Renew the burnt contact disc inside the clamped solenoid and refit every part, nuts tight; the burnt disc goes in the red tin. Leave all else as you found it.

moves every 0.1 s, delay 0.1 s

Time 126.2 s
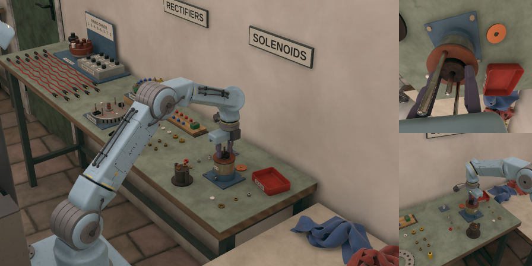C529 R524747662500600500580500561039e468671608

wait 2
R500491500
R500483500
R500478500
R500477500500499500500
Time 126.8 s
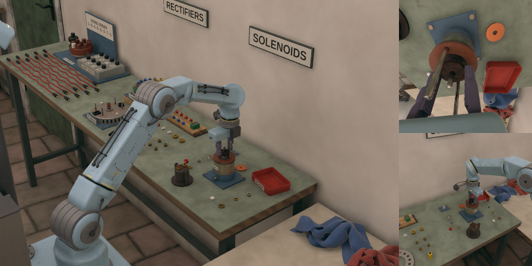C529 R524744662500600500579500561039e467670607

R500469501500492500500
R501461501500483500500
R507458500500476500500
R515461498500471500500
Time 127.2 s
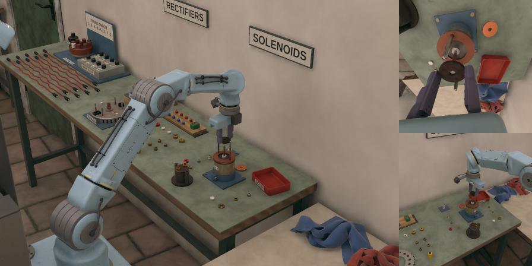C529 R524730662500600500571500570039e466668605

R524478495500470500500
R532495492500469500500
R534513491500468500500
R532523490500466500500
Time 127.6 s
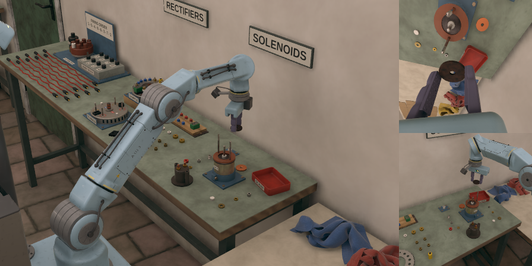C529 R533720660500600500534500594039e473673604

R528529490500466500500
R526533491500466500500
R524537491500466500500
R522538490500467500500
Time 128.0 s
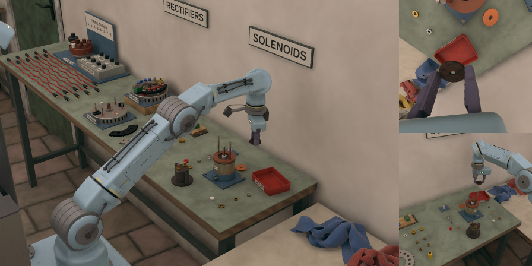C529 R546732655500600500483500599039e484683603

R520540490500468500500
R518542491500469500500
R512537493500475500500
R507529495500483499500
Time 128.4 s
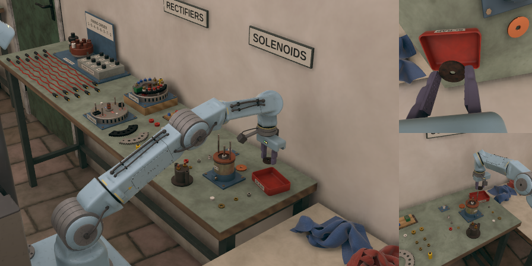C529 R555749651499600500439500579039e491693601

R502518499501491499500
R500511500500496500500
R500505499
hold
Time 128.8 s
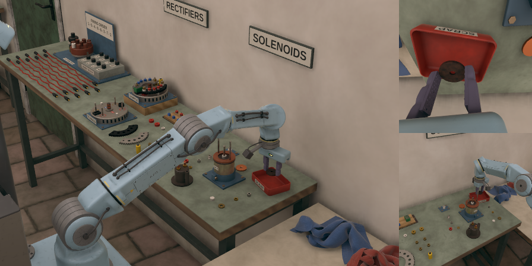C529 R557759650500600500426500568039e494695600

hold
hold
R500509500
R500518500
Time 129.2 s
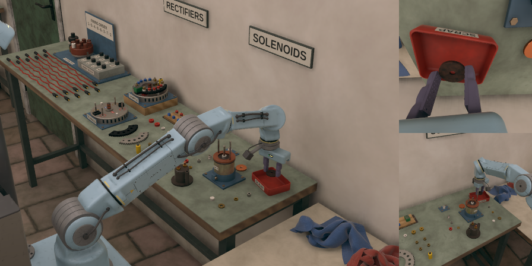C529 R557759650500600500426500568039e494696600

R500521500
R500516500
R500513500
R500509500
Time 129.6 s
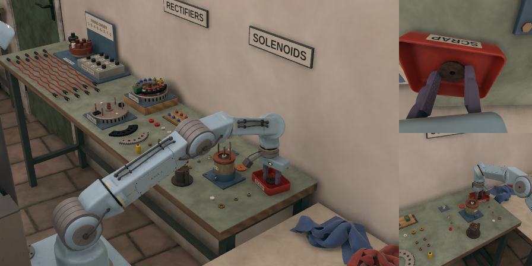C529 R557768650500600500426500568039e495698600

R500504500
hold
hold
R500500500500500500510
R500500500500500500509
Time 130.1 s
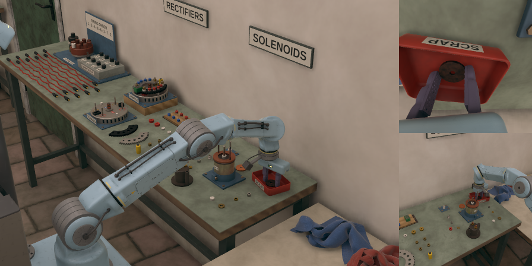C529 R557769650500600500426500568039e495699600

hold
hold
R500495500
R499485501
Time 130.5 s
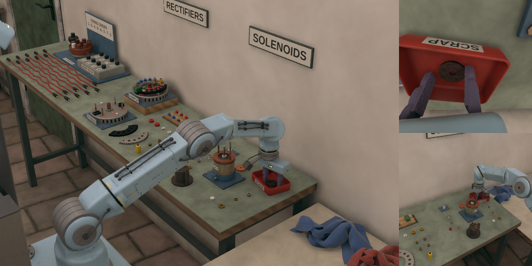C529 R557769650500600500426500568048e495699600

R498473502
R498463502500501500500
R495457503500504500500
R487455508500508500500
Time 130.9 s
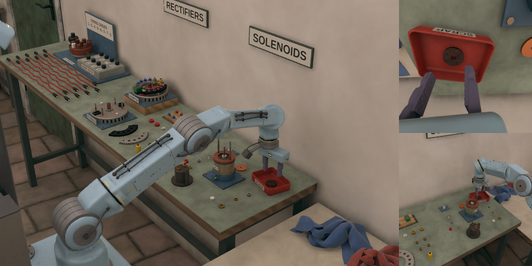C529 R556756650500600500427500569048e493695600

R478457516500510500500e485481505
R473461522500512500500
R472468527500513500500
R471475533500513500500
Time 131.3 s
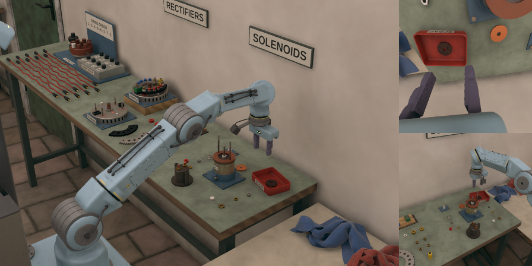C529 R547738658500600500440500580048e487687603

R474490535500512500500
R479506534500511500500
R486523528500510500500
R492538522500511501500
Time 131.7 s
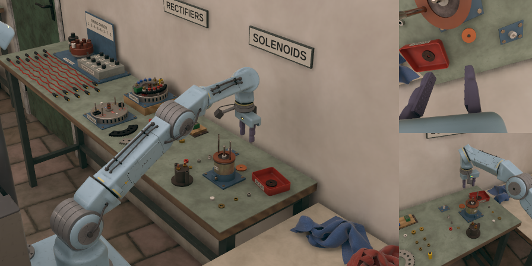C529 R536736673501600500455500589048e480689612

R496546516500511500500
R499548510500510500500
R500541504500507500500
R501533501
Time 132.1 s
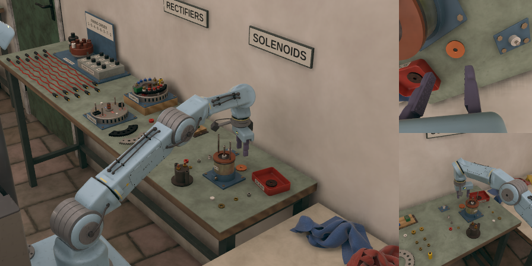C529 R535755679500600500469500595048e481698618

R500521500
R500514500
R500507500
hold
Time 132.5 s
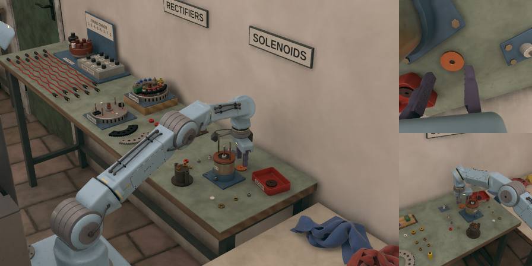C529 R535764679500600500470500595048e482701618

hold
hold
hold
R500506500
R499511500
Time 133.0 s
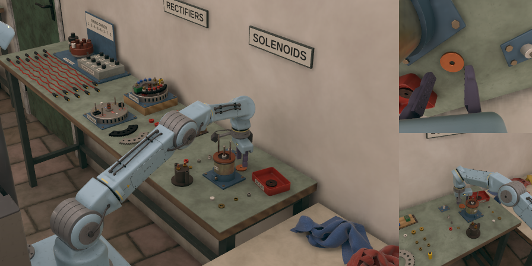C529 R535765679500600500470500595048e482701618

R499513500
R500509500
R501507499
R501505498
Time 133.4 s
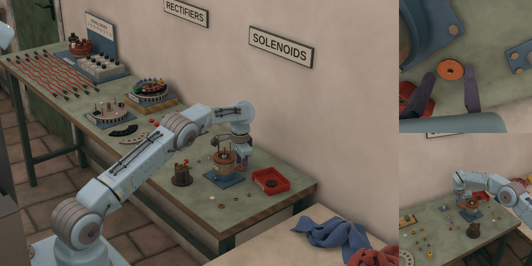C529 R535769679500600500470500595048e482702618

R500503498
R500501499
hold
hold
R500500500500500500487
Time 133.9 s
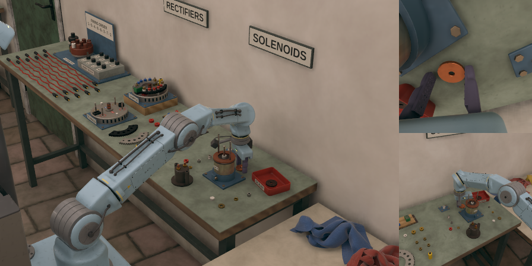C529 R535770678500600500470500595048e483702618

hold
R501500499
hold
R500500500500500500493
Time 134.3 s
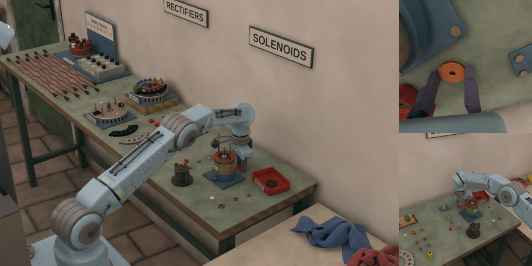C529 R535770678500600500470500595039e483702618

hold
R500500500
hold
hold
R501489500500505500500
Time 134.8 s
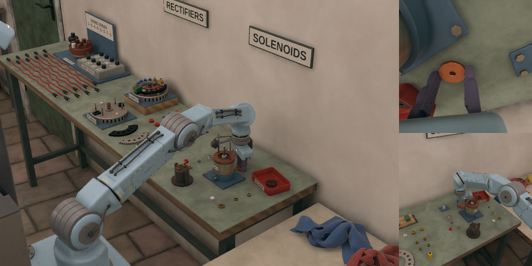C529 R535770678500600500470500595039e483702618

R501477500500511500500
R501465499500520500500
R502458498500527500500
R501456496500531500500
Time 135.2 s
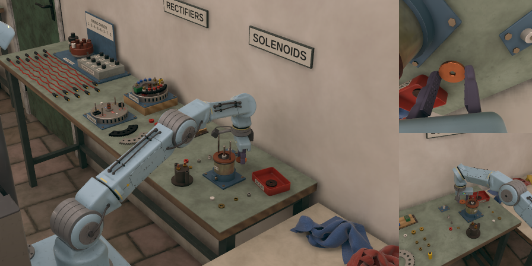C529 R536759678500600500493500600039e481699618

R498457493500532500500
R495460490500532500500
R492462486500532500500
R486469480500531500500e485459482
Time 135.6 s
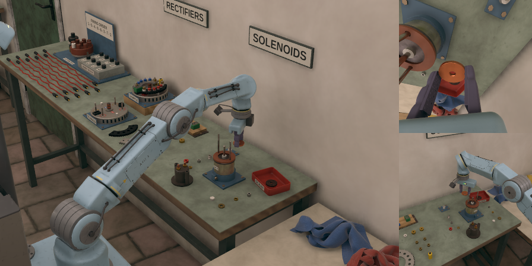C529 R534741674500600500540500592039e478691616

R481476476500529500500e481454477
R479488475500525500500
R481501478499520500500
R488509486499513500500
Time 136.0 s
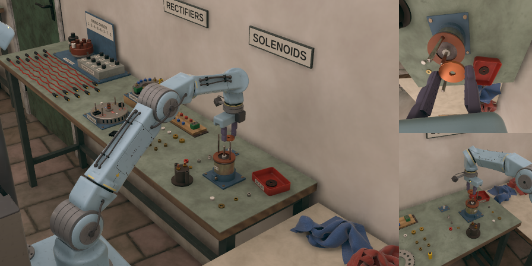C529 R526733664500600501573499568039e470673608

R494509493500507500500
R499506498
R500502499500501500500
hold
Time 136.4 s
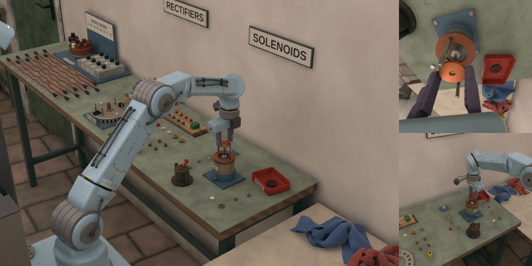C529 R524736661500600500579500561039e467668605

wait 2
R500501501
R500502502
R500504501
R500504500
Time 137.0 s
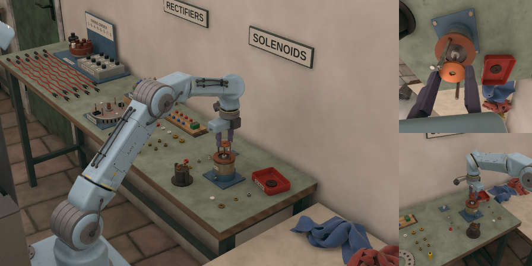C529 R524737662500600500580500561039e467669606

R500505500
R500505500
R500506500
R500507501
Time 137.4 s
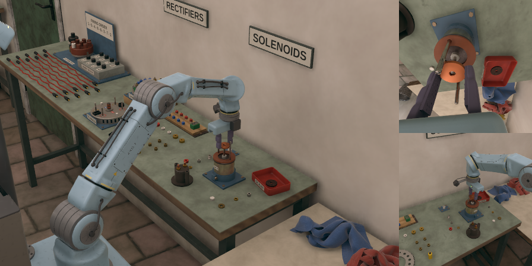C529 R524738662500600500580500561039e467669606

R500505501
R500505501
R500505500
R500505500
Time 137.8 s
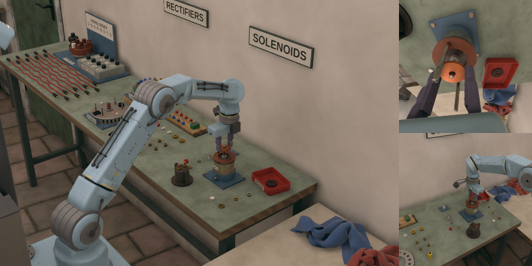C529 R524741662500600500580500561039e467670606

R500505500
R500506501
R500506501
R500505500
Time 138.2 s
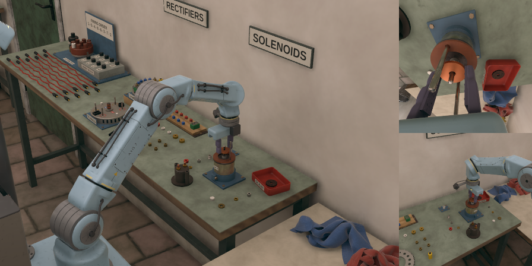C529 R524743662500600500580500561039e468670607

R500505500
R500505500
R500505500
R500505500
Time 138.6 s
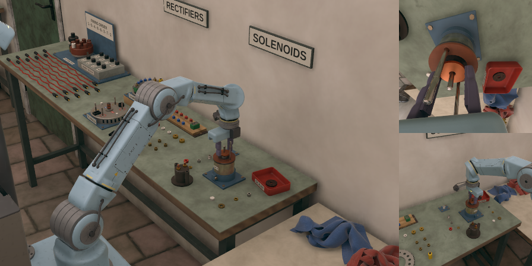C529 R524746662500600500580500561039e468671607

R500504500
R500503500
hold
hold
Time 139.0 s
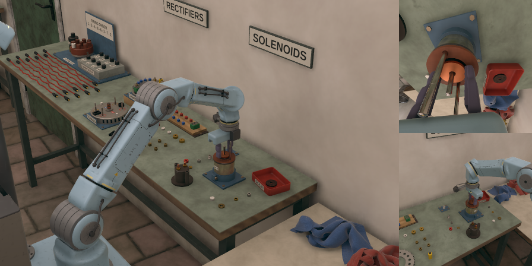C529 R524747662500600500580500561039e468671607

R500500500500500500510
R500500500500500500508
hold
hold
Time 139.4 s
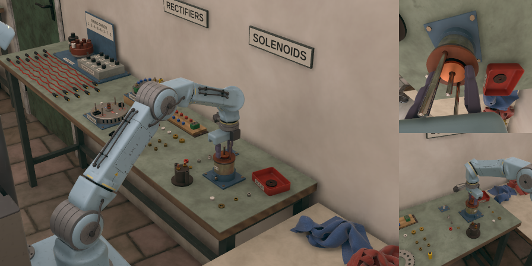C529 R524748662500600500580500561045e468671607

R501494501
R501484502
R499470503
R493458505
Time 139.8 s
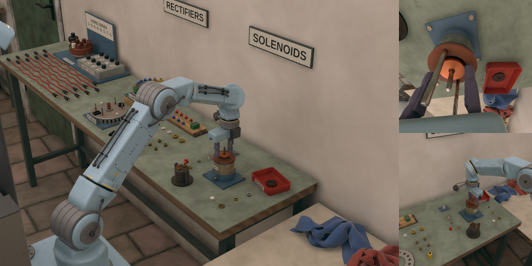C529 R524744662500600500580500561047e468671607

R486458509
R479466515
R472483520
R466500525
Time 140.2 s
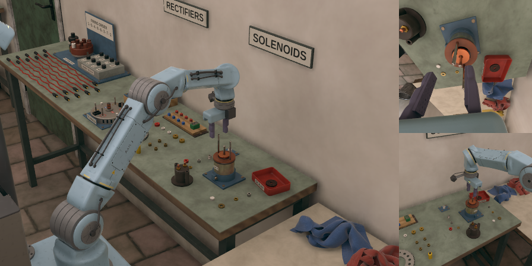C529 R518728666500600500580500561047e463667607

R462515527
R462527527
R465536524
R468541522
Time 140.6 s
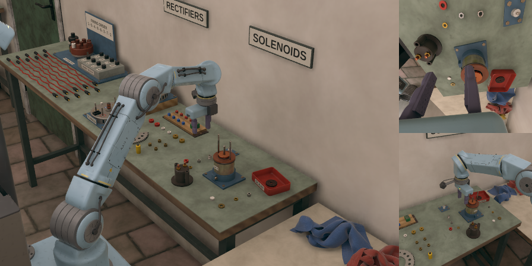C529 R503732677500600500580500561047e455667613

R474544518e496512515
R479546514
R485541509
R489534506
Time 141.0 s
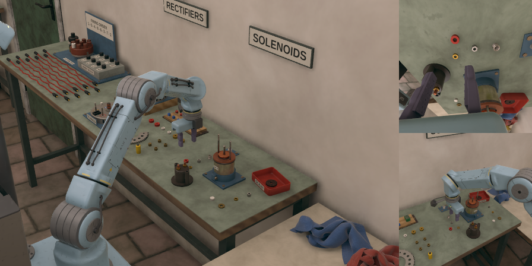C529 R492751685500600500580500560047e453672620

R496524503
R499515501
R499509500
hold
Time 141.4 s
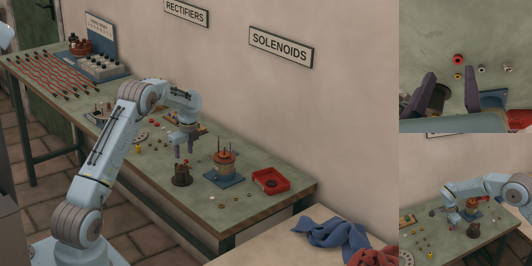C529 R489763687500600500580500560047e453676623

hold
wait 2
R501506500500500500479
R501512500
R500514500
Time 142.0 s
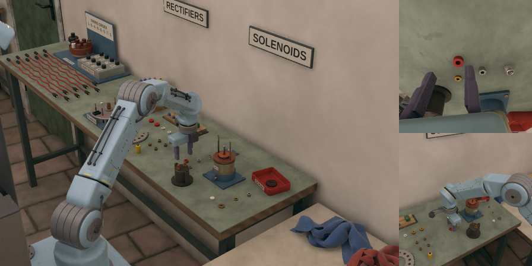C529 R489764687500600500580500561046e453677624

R500511500
R499508499
R498506498
hold
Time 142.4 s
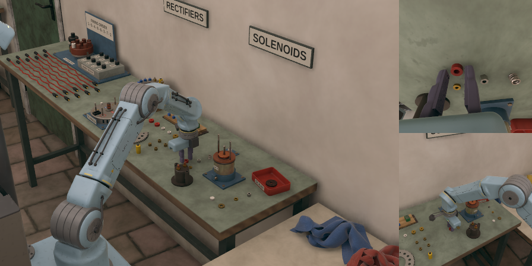C529 R489770687500600500580500561026e454679625

hold
R500500500
hold
R500500500500500500488
hold
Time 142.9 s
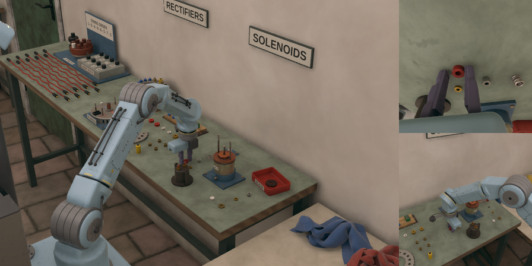C529 R488770687500600500580500561026e453679625

R499500500
hold
R500500500500500500493
hold
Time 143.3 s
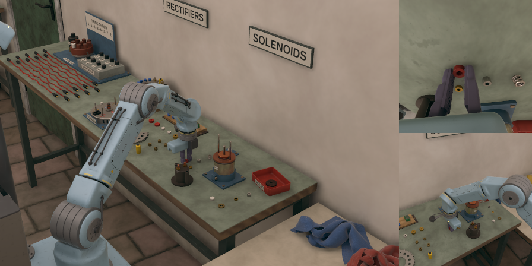C529 R488770687500600500580500561017e453679625

hold
hold
R501490499
R502478498
R507464495
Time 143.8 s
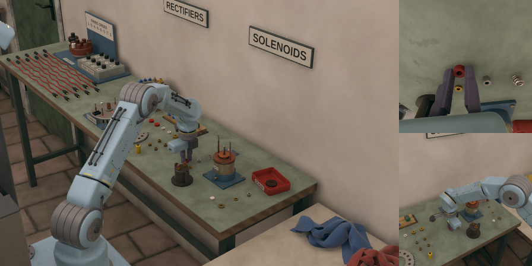C529 R488769687500600500580500561017e453678624

R512458491
R517454486
R521454484
R524457482
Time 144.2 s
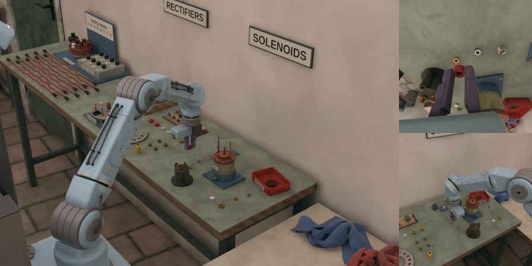C529 R493751683500600500579500561017e453670618

R526459480
R528462478
R531464476
R532472475
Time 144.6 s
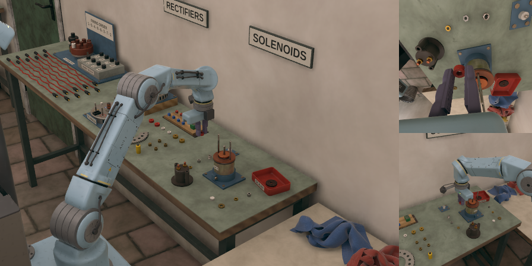C529 R504733674500600500580500561017e455665610

R533479475
R529494478
R523509483
R514521489e512504495
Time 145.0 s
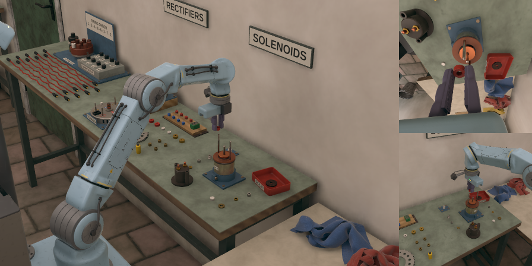C529 R517724663500600500579500561017e461664605

R508527493
R504523497
R501515499
R500507500
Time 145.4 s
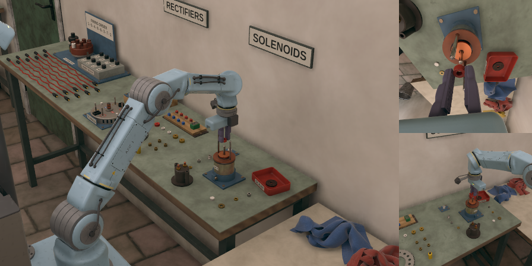C529 R522734660500600500579500561017e465666604

hold
R500500500
hold
R500500500
R500501500
R500503500
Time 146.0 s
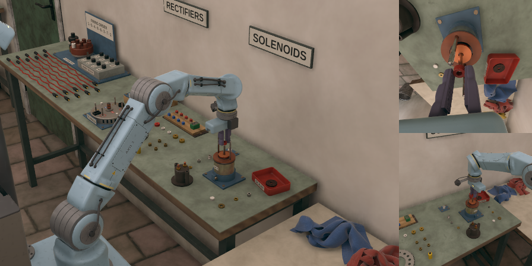C529 R522736660500600500580500561017e465666604

R500504500
R500505500
R500505500
R500505500
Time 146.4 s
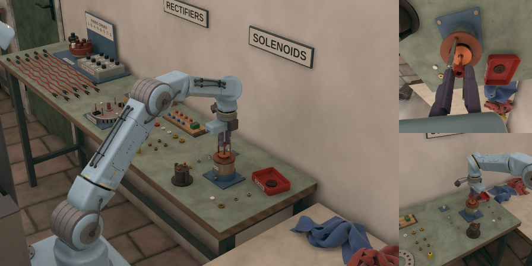C529 R522738660500600500580500561017e465666604

R500505500
R500505500
R500505500
R500505500
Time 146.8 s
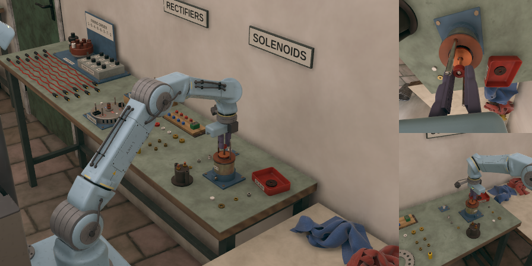C529 R522740660500600500580500561017e466667605

R500505500
R500505500
R500505500
R500506500
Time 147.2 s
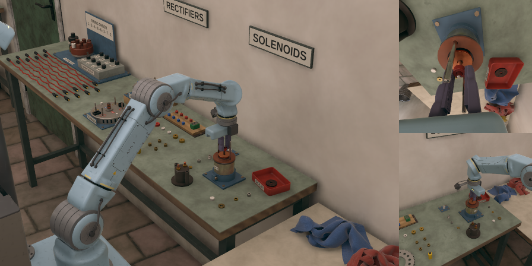C529 R522742660500600500580500561017e466667605

R500506500
R500505500
R500505500
R500505500
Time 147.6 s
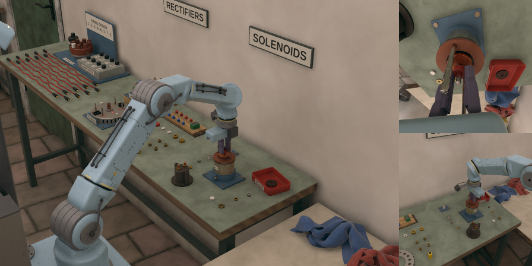C529 R522744660500600500580500561017e466668605

R500504500
R500502500
R500501500
hold
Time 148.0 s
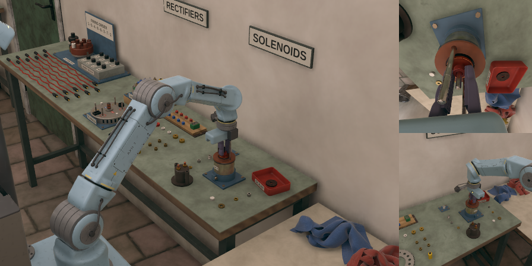C529 R522746660500600500580500561017e467668606

hold
R500500500500500500513
hold
hold
